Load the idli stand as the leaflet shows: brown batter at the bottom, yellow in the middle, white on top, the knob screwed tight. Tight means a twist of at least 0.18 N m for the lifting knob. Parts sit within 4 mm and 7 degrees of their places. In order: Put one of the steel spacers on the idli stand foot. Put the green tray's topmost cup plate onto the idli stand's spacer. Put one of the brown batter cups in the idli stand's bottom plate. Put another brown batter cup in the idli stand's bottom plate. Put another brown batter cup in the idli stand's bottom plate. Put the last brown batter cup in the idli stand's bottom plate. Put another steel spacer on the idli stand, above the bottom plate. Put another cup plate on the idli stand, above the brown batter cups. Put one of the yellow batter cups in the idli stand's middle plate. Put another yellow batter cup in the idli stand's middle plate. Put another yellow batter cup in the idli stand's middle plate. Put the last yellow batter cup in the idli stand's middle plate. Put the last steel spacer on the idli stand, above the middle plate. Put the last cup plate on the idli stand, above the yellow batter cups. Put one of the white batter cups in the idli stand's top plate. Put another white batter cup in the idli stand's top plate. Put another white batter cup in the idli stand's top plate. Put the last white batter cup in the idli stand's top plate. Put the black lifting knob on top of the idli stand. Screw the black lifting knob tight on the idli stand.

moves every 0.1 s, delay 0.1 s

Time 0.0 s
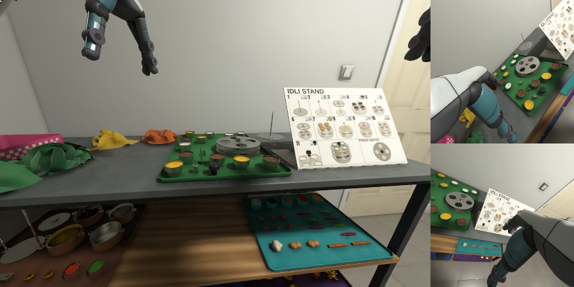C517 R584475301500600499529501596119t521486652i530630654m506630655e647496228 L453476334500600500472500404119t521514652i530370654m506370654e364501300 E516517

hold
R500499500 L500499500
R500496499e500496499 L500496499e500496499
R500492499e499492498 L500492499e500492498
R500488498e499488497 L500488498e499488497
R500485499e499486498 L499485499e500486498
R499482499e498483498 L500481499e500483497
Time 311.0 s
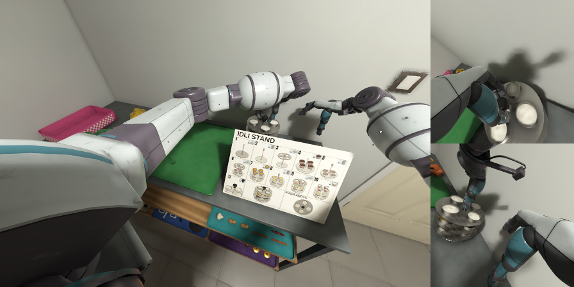C543 R625605405495598520474479594119t521486652i530630654m506630654e619562260 L571610425500600500562500422041t521473654i534411655m509411654e477560370 E542543

Lt500499500i500501500
Lt500495500i500505500m500504500
Lt500492500i500508500m500507500
Lt500494500i500506500m500510500
Lt500500499i500506500m500505500
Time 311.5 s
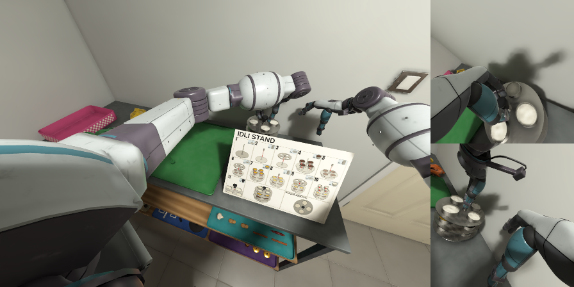C543 R625605405495598520474479594119t521486652i530630654m506630654e619562260 L571610424500600500562501422031t521468654i534417655m509416655e478560370 E542543

Lt500501499i500505500m500505500
Lt500494498i499503499m500501499
Lt501488498i499503499m500502499
hold
L500500500500508500500i500503499
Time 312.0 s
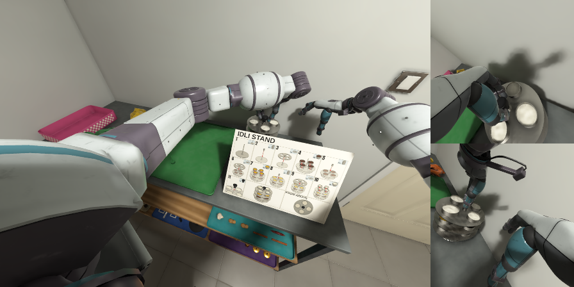C543 R625605405495598520474479594119t521486652i530630654m506630654e619562260 L571610424500600500562501422027t521468653i534420655m509420654e478560370 E542543

L499500501500520500500t501490498i500504499m499503499
L499500501500535500500t501492498e460495508
L498500501499546499500t501491498
L498500501499553499500t501489498i499505498m500504498e441493507
L498500501500556499500t500488497i499506498
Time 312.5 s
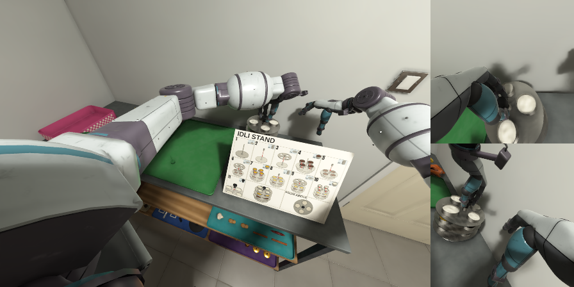C543 R625605405495598520474479594119t521486652i530630654m506630654e619562260 L571610424499600500516500401026t522466653i534420655m508420654e465558373 E542543

L498500501500554499500
L498500501499551498500e457493500
L498499501499548498500e466489500
L498499502500543498500
L499499502500540498500
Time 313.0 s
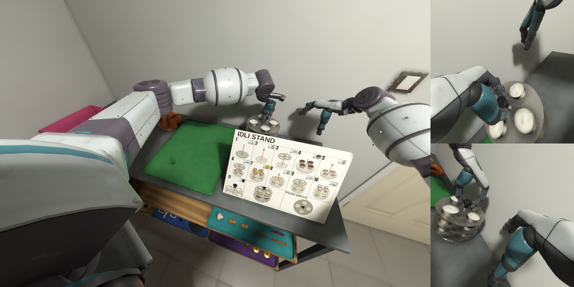C543 R625605405495598520474479594119t521486652i530630654m506630654e619562260 L571610424498600500433499426025t522465653i534419655m509419654e443555374 E542543

L499499502499538498500
L499499502499537499500
L499499502499537499500e510502501
L499499502499538499500
L499499502499539499500
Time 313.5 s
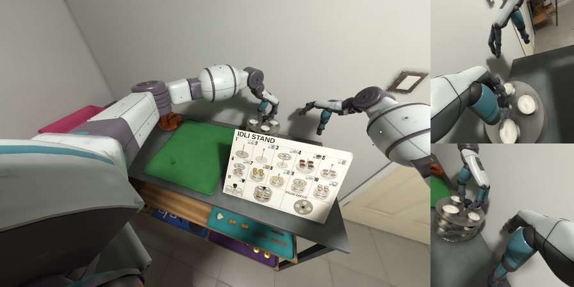C543 R625605405495598520474479594119t521486652i530630654m506630654e619562260 L571610424499600501402499482025t522465653i534419655m509419654e442556374 E542543

L499499502499540500500t499490498m500505498
L500499501499539500500
L500499501500536500500
L500499501500525500500
hold
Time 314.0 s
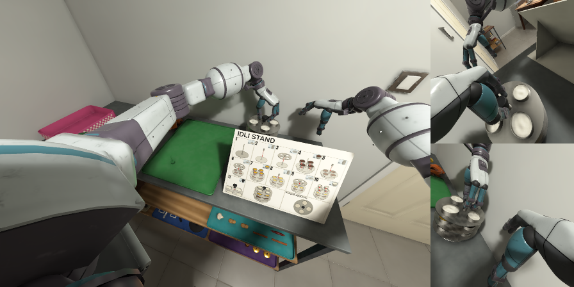C543 R625605405495598520474479594119t521486652i530630654m506630654e619562260 L570610425501600501411500545025t522465653i534419655m509419654e458559373 E542543

L499499500499503501500
hold
hold
Lt499494499i499505499m500504499
Lt500499500i500501500m500501500
Lt500501500i500499500m500499500
